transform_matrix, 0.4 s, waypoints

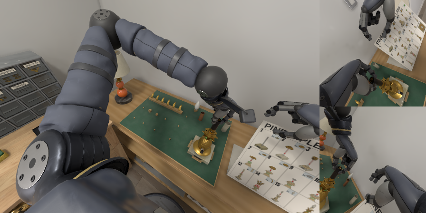R 502 -95 328, 36 35 -86, 61 61 50, 39, tips 15 20 124, 24 74 125, 6 75 125, -10 40 66, -22 39 60. L 456 43 268, 1 1 -100, -89 46 -1, 3, tips 8 -34 125, 22 -60 125, 7 -45 69, -10 -42 62, -22 -41 56. Base. Camera 113 51 612, 55 44 -71, 63 -78 0
right matrix: -0.704 0.613 0.359 0.502 0.710 0.608 0.354 -0.095 -0.001 0.504 -0.864 0.328; gripper: 0.039; thumb: 0.015 0.020 0.124; index: 0.024 0.074 0.125; middle: 0.006 0.075 0.125; ring: -0.010 0.040 0.066; little: -0.022 0.039 0.060
left matrix: -0.459 -0.888 0.011 0.456 -0.888 0.459 0.008 0.043 -0.012 -0.006 -1.000 0.268; gripper: 0.003; thumb: 0.008 -0.034 0.125; index: 0.022 -0.060 0.125; middle: 0.007 -0.045 0.069; ring: -0.010 -0.042 0.062; little: -0.022 -0.041 0.056
base: 0.000 0.000 0.000

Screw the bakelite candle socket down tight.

right matrix: -0.704 0.613 0.358 0.503 0.710 0.609 0.354 -0.094 -0.001 0.504 -0.864 0.328; gripper: 0.040; thumb: 0.014 0.020 0.124; middle: 0.006 0.074 0.125; little: -0.021 0.039 0.060
left matrix: -0.459 -0.888 0.011 0.457 -0.888 0.459 0.008 0.044 -0.012 -0.006 -1.000 0.268; gripper: 0.000; thumb: 0.002 -0.037 0.124; index: 0.029 -0.059 0.125; middle: 0.007 -0.045 0.068; little: -0.021 -0.041 0.055
